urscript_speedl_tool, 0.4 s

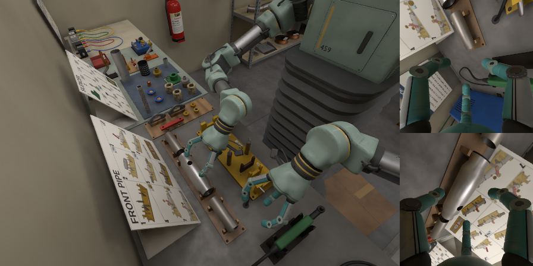R -39 590 358, -51 80 -32, -67 -60 -43, 91, tips 0 -54 147, 46 27 147, -46 27 147. L 123 522 176, -52 82 -24, 67 57 48, 68, tips 0 42 147, 36 -21 147, -36 -21 147. Base. Camera 687, -5 76 64, 100 7 0

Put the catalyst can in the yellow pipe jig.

speedl(in_tool([-0.003, -0.001, 0.095, 0.00, 0.00, 0.00]), a=5) # right
rq_move(91) # right
set_thumb([0.000, 0.000, 0.000]) # right
set_index([0.000, 0.000, 0.000]) # right
set_middle([0.000, 0.000, 0.000]) # right
speedl(in_tool([0.000, 0.000, 0.000, 0.00, 0.00, 0.00]), a=5) # left
rq_move(133) # left
set_thumb([0.000, 0.000, 0.000]) # left
set_index([0.000, 0.000, 0.000]) # left
set_middle([0.000, 0.000, 0.000]) # left
set_base([0.000, 0.000, 0.000])
